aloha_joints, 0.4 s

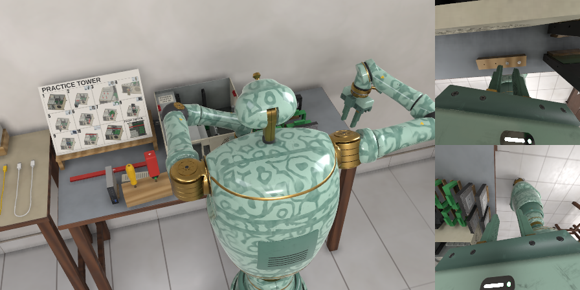R joints 72 92 -53 123 -111 118 64, 323 -388 1081, -6 20 -98, -94 -33 -1, 38. L joints 96 5 -118 90 110 -73 90, 421 -9 864, 0 0 -100, -28 -96 0, 22. Torso joints 345. Base. Camera -829 280 2238, 70 -10 -70, -20 -98 -6
[1.678, 0.084, -2.060, 1.577, 1.915, -1.274, 1.566, 0.20, 1.249, 1.612, -0.932, 2.152, -1.937, 2.057, 1.119, 0.34, 0.345, 0.000, 0.000, 0.000]

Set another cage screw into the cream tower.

[1.604, 0.071, -2.083, 1.521, 1.842, -1.232, 1.545, 0.20, 1.248, 1.613, -0.933, 2.152, -1.936, 2.056, 1.119, 0.34, 0.345, 0.000, 0.000, 0.000]
